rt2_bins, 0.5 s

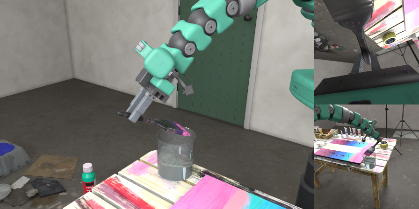R 803 280 955, 61 18 -77, -30 95 -2, 20. Camera 808 943 1249, -9 -92 -37, -99 10 0

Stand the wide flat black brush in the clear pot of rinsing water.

0 105 121 132 151 62 124 255
